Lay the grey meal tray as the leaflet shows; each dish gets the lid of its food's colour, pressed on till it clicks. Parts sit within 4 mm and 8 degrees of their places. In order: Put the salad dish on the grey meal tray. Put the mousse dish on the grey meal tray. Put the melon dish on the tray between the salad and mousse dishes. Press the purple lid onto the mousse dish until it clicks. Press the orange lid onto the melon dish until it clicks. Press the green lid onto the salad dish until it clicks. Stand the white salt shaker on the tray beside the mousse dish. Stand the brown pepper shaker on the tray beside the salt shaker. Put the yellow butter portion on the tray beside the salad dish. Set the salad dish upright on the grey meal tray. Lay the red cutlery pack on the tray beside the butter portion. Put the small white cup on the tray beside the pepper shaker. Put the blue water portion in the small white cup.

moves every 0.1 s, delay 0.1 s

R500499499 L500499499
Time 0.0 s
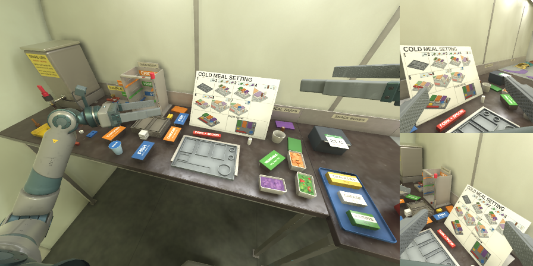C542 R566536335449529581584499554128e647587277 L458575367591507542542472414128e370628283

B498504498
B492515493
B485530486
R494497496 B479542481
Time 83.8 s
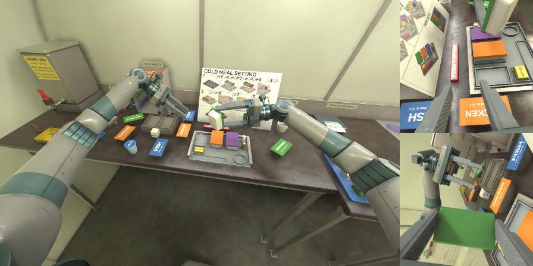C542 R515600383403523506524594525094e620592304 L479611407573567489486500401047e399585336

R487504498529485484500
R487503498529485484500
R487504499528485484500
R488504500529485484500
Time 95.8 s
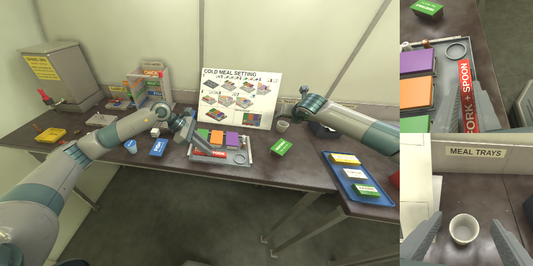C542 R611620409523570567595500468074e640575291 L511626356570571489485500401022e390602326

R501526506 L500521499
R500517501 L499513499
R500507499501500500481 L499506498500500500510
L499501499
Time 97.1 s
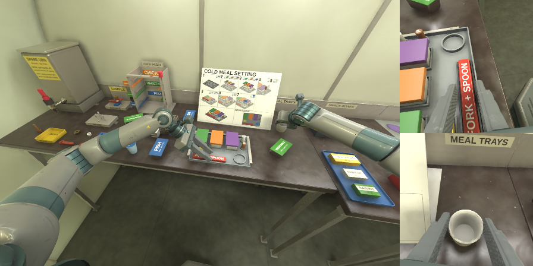C542 R612628411522570568595501469057e639579291 L511632356570570489485500401032e390605324

R485455489500495500500 L485461501500494500500
R470451477500490500500e511478492 L468458503500488501540
R453462464500483500500e514481487 L448468506500480501540
R439478454500479499500 L433482508500475501540
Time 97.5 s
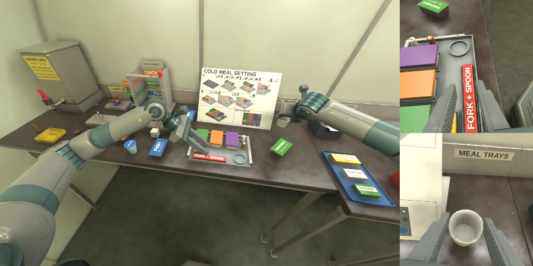C542 R606616407517570569597501475057e641574290 L504621356570571495493500400050e386600324

R431493448500476500500 L424493509500471501511
R428498447500475500500 L421497510500470501500
R428500446500474500500 L421497510500470501500
R429500445499474500500e505501492 L421498510500470501500
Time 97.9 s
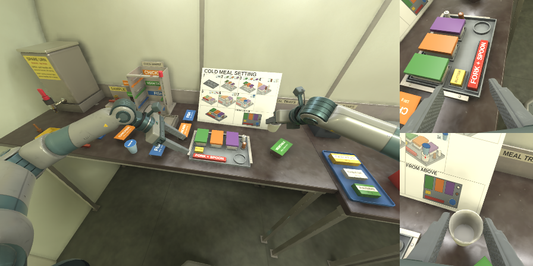C542 R582612388497570572600500505057e647572283 L477617360567572521530500405076e360590305

R428501444499474501500e503500495 L420498510500470501500
R428501444499474501500e501500499 L419498510500470501500
R430506445500475501500e498505502 L419497509500470501500
R435510448500476500500e496508505 L419498508499470501500
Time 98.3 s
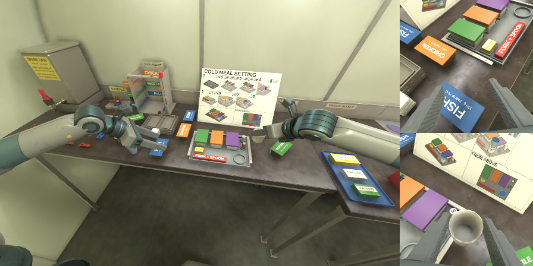C542 R561612372478570568595500530057e648572282 L453617364557572540558500419076e348581290

R447512457500480500500e495508506 L421497508499470501500
R461512468499485500500 L425498507500472501500
R477508481499491501500 L439498506500477501500
R489504490 L455498503500483501500
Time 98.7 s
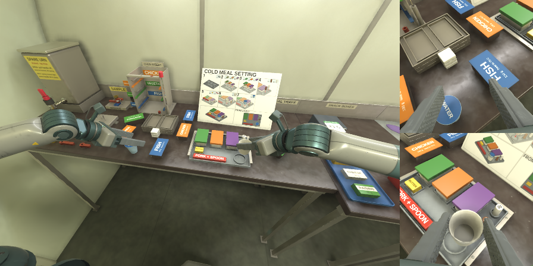C542 R543616358464570562586500551057e646575284 L424617367538573557584500445076e337561270

L474498502500490501500
hold
hold
hold
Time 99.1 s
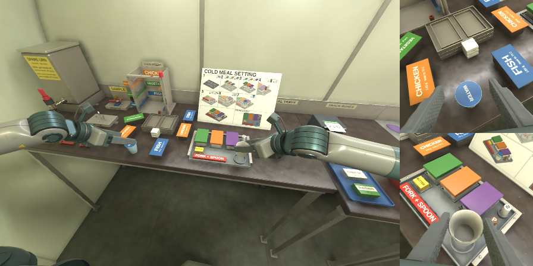C542 R542617358463570561585501552057e646575284 L417617367532573560588500453076e336557267

hold
R501499499
hold
hold
R502500499 L502499499
R503500499
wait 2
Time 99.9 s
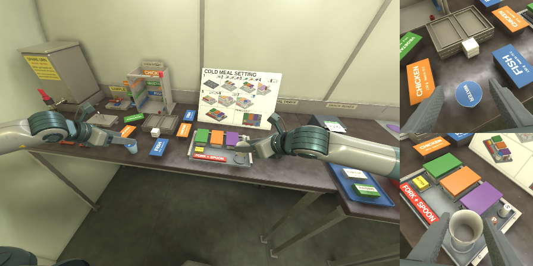C542 R543617358463570561585501552057e646575284 L418617367532573560588500453076e336558267

hold
hold
R499507499 L503508503500500500492
R499515499 L506517506
R499522499 L506524507
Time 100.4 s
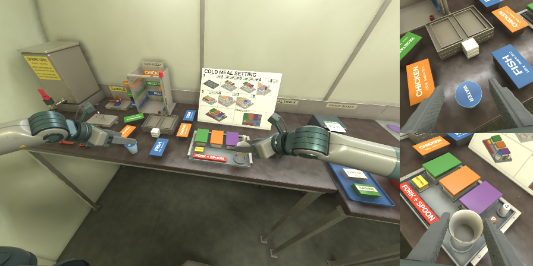C542 R543618358462570561585501552057e646577284 L418618368532573560588500452068e337560268

R500524499 L504523505
R500521499 L502516502
R500516498
R500509498
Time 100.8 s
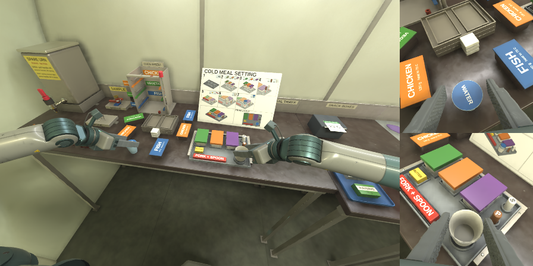C542 R542626358463570561585501552057e645582282 L419625370532573560588500452068e337564270

R501504498501500500513 L501499498500500500480
R501501499
hold
hold
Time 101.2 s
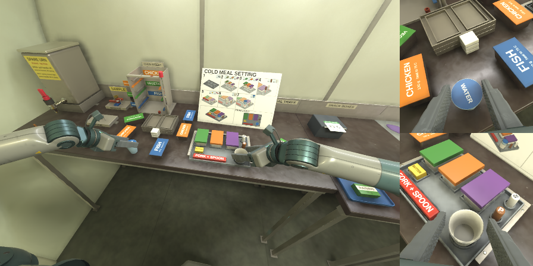C542 R542628358463570561585500552070e645583282 L419626370532573560588500452051e337564270

R501497499 L500496499
R501486499e502487503 L500484499
R504474497e504480502 L503470499500501500500
R518464491 L517457497500502500500
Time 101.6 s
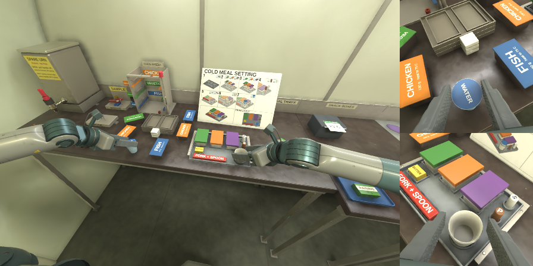C542 R543624357463570561585500552070e646580282 L419622370532573560588500452050e337563270

R535462482 L535452495500503500500
R552465475 L557463493500504500500
R561470470 L572479491500506500500
R563474470e534471426 L581493491500507500500e542556569
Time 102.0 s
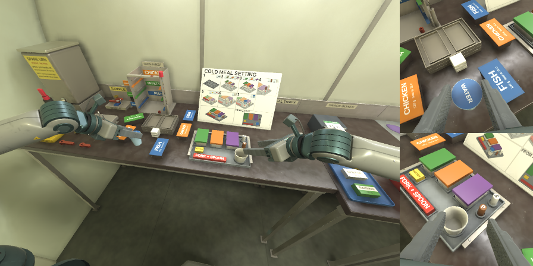C542 R557613351463570561585500552070e656570268 L435609368535574558586500448050e342573282

R559477471 L583498491501507500500e552552572
R548480476 L584499491501506500500e560546573
R535486482 L584499490501506500500
R520491489 L584499490500507500500
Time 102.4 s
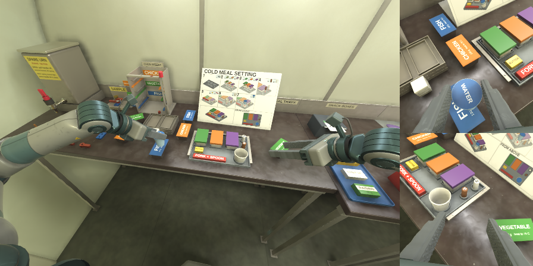C542 R574606343463569561585500552070e664563246 L463609366539573556582500442050e360589306

L584499490500507500500
R502498498 L583499490500507500500
R500499499 L583499490500507499500e580517548
L583499490500507499500e581511542
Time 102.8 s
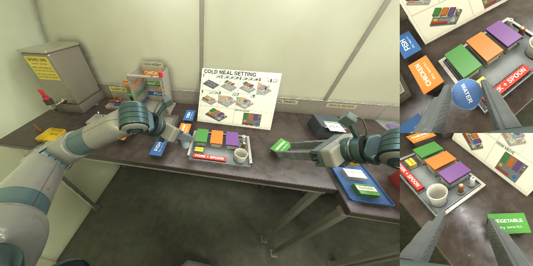C542 R576605342463570561585500552070e664562243 L491609363543574552577500436050e386598325

L583499490500507499500
L583499489500507500500
L582499489500507500500
L580499490500507500500
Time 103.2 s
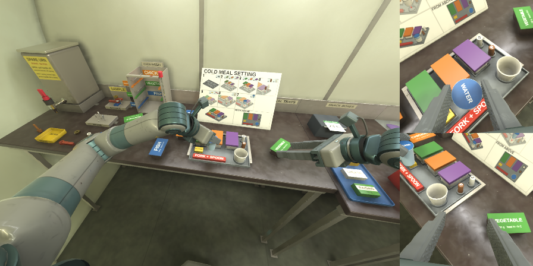C542 R576605342463570561585500552070e664562243 L519609360547574548571500430050e413600337

L576499490501506499500
L563499492501505499500
L546499493501504499500
L525499496
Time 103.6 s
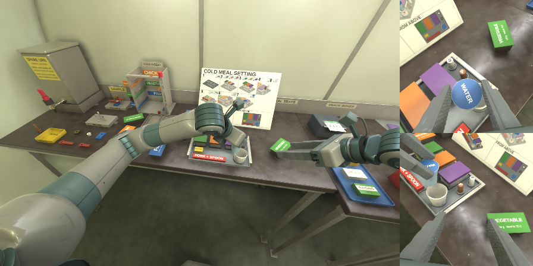C542 R576605342462570561585500552070e663562243 L542610358550574546567501426050e434600341

L510499498
hold
hold
hold
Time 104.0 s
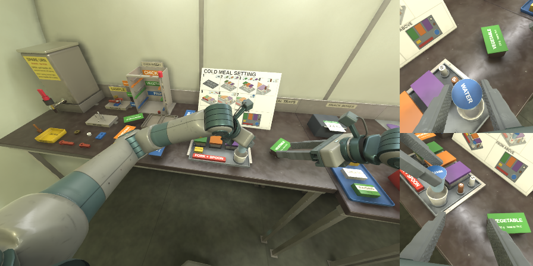C542 R576605342462570561585500552070e664562243 L545610357551573545566500425050e437600341

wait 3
R498499499 L497498500
R497499499 L496498500
hold
L498499499
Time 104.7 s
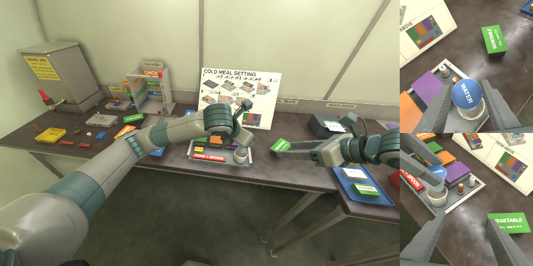C542 R576605342462570561585500552070e663562243 L544609358551573545566500425050e436600341

hold
hold
L500509497
L500519496
L500529496
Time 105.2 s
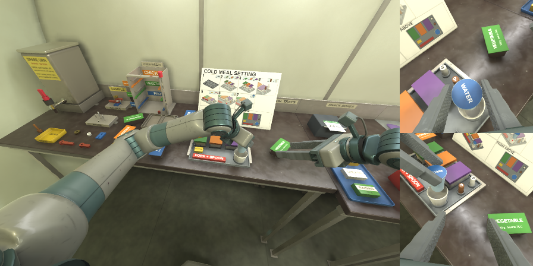C542 R576605342462570561585500552070e663562243 L544611357551573545566500425050e436602340

L500530498
L500527499
L499522499
L499513499
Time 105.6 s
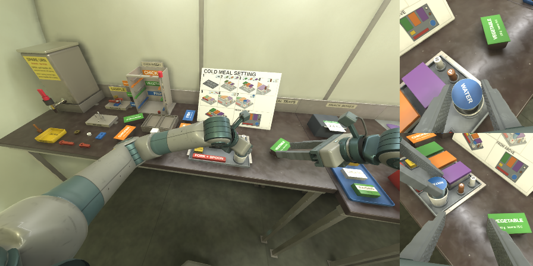C542 R576605342462570561585500552070e664562243 L545621357551573545566500425050e434608337

L498506498500500500514
L499500499
hold
hold
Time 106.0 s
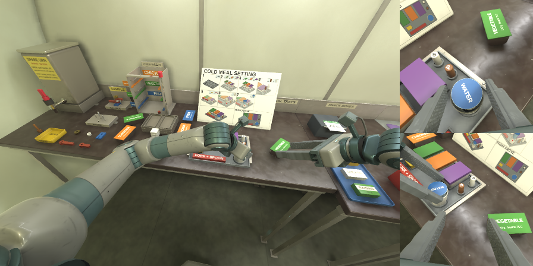C542 R576605342462570561585500552070e664562243 L545624357551573545566500425064e434609336

L499497499
L497487499
L493475499
L476467497
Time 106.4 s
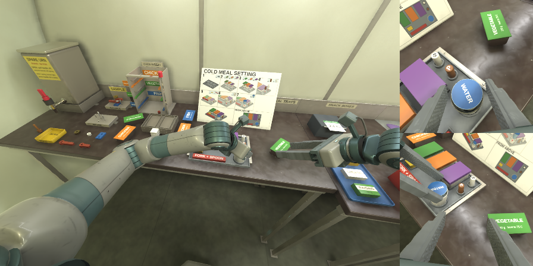C542 R576605342462570561585500552070e664562243 L544620357551573545566500425064e434607337

L457466494e468479507
L441467492e451480503
L433469491e443480499
L432471491e441481495
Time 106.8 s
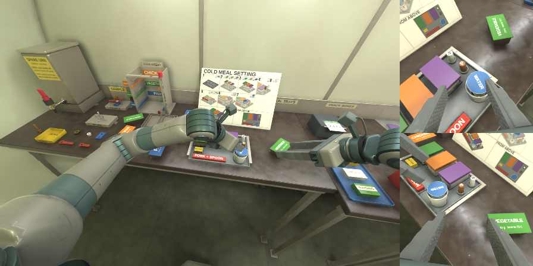C542 R576605342462570561585500552070e664562243 L528610355551573545566500425064e420601338

L436474491e443482492
L449478493e453484492
L462484494
L478491496
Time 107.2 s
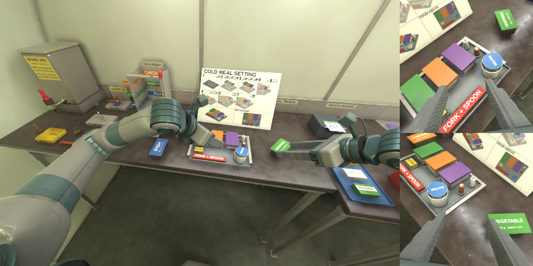C542 R576605342462570561585500552070e664562243 L511602353551573545566500425064e407597336

L489496498
hold
hold
hold
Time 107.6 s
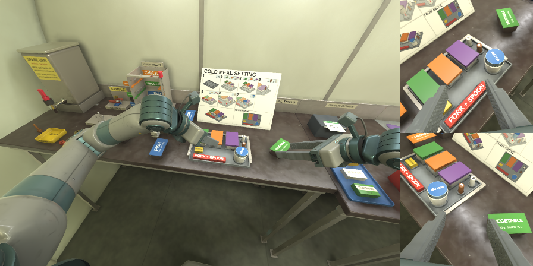C542 R576606342462570561585500552070e664562243 L507601352551573545566500425064e401595335

hold
hold
hold
hold
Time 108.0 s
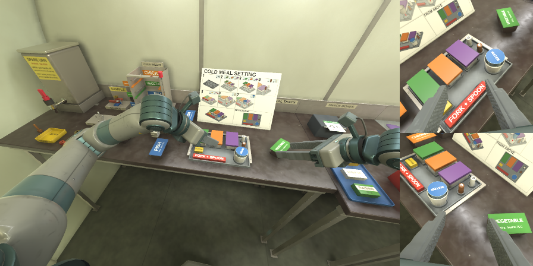C542 R576605342462570561585500552070e664562243 L507601352551573545566500425064e401595335

hold
hold
hold
hold
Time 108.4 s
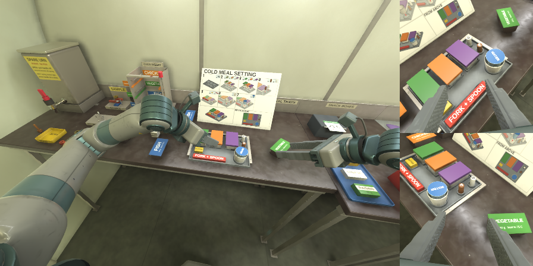C542 R576605342462570561585500552070e664562243 L507601352551573545566500425064e401595335

done
